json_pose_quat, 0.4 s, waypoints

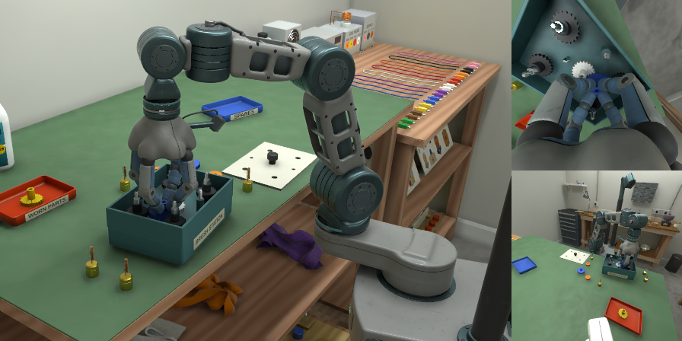R 517 205 1138, 0 1 -100, 14 99 1, 11, tips 0 -15 157, 16 0 157, 0 15 157, -15 0 157. Base. Camera 151 1064 1653, 21 -87 -44, -97 -26 5
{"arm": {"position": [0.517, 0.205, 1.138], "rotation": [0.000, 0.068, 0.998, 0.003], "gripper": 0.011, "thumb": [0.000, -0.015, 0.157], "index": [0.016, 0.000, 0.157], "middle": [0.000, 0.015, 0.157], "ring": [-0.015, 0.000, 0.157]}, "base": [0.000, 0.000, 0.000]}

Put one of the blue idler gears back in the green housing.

{"arm": {"position": [0.517, 0.205, 1.140], "gripper": 0.018, "thumb": [0.000, -0.019, 0.157], "index": [0.019, 0.000, 0.157], "middle": [0.000, 0.019, 0.157], "ring": [-0.018, 0.000, 0.157]}}
